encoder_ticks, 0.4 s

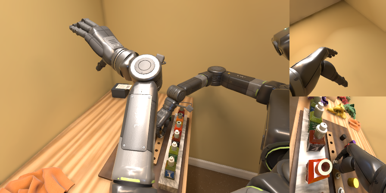R joints 99 23 -93 98 88 -50 1, 482 56 41, -1 0 -100, 28 96 0, 0, tips 15 35 124, 16 58 126, 6 43 70, -9 40 62, -21 40 56. L joints 103 59 -54 113 20 -56 60, 604 275 487, 94 0 -34, -34 0 -94, 96, tips 15 12 123, 21 -106 124, 4 -106 125, -13 -107 122, -28 -104 102. Torso joints 172. Camera 199 528 574, 55 -68 -49, -78 -62 -2
3180,2315,986,3167,3053,1484,2061,0,15,35,124,16,58,126,6,43,70,-9,40,62,-21,40,56,3223,2715,1428,3333,2273,1407,2733,96,15,12,123,21,-106,124,4,-106,125,-13,-107,122,-28,-104,102,172

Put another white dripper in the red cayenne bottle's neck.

3190,2315,994,3168,3063,1472,2062,0,16,45,122,17,49,123,6,44,65,-10,41,59,-21,40,54,3223,2715,1428,3334,2273,1407,2733,96,15,12,123,21,-106,124,4,-106,125,-13,-107,122,-28,-104,102,172
